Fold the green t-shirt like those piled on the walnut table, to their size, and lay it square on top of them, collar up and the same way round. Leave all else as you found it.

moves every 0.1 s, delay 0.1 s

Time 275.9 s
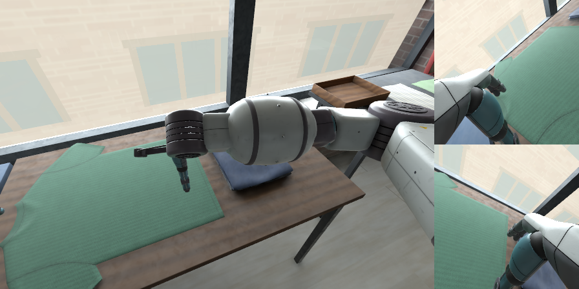C542 R477620356499600500488500599119t521486652i530630654m506630655e597569337 L356624305501600499513499401119t521513652i530370654m506370654e361615176 E488542

R532500515500503500500e529495488 L526500530501504500500 B492515517
R532501514500503500500e529496487 L527500529500504500500 B491515517
R531500514500503500500e528495487 L526500528500504500500 B491514517
R532499512500504500500e527495487 L526500526501503500500 B491514517
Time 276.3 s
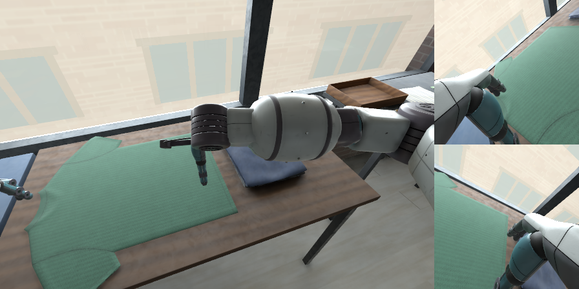C542 R490620362499600500492500600119t521486652i530630654m506630655e609567331 L367624317500600498507498400119t521514652i530370654m506370654e357613187 E488542

R532499512500504500500e526495486 L526500526501503499500 B491514516
R530500511500503500500e524495486 L526500525501503499500 B492514515
R528500511500503500500 L523500524501503500500 B492513515
R526501510500503500500 L522501521500503500500 B493512514
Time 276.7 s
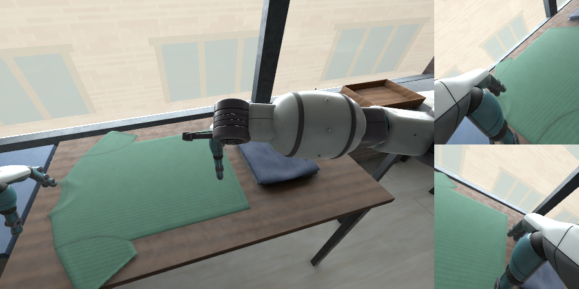C542 R503620367499600500497500600119t521486652i530630654m506630655e620565326 L378624327500600499503499400119t521514652i530370654m506370654e356614200 E488542

R524500509 L520500519 B494510513
R522500507500502500500 L519499517500502500500 B495509511
R519501506500502500500 L517500515500502500500 B495508509
R515500505500502500500 L514499512501502500500 B495507508
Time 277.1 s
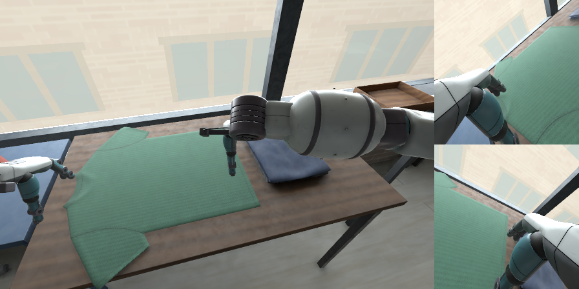C542 R512620370499600500501500600119t521486652i530630654m506630655e627564321 L386624335500600499500499400119t521514652i530370654m506370654e357616209 E488542

R512500503 L510500509 B496506506
R508499502500501500500e506495496 L507500506500501500500 B498504505
R505500502 L504500504e504504506 B499503503
L502500503
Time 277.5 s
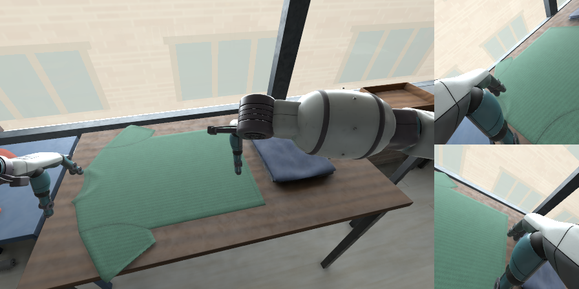C542 R517620372499600500502500600119t521486652i530630654m506630655e630563319 L390624339500600499498499400119t521514652i530370654m506370654e358617215 E488542

hold
hold
hold
hold
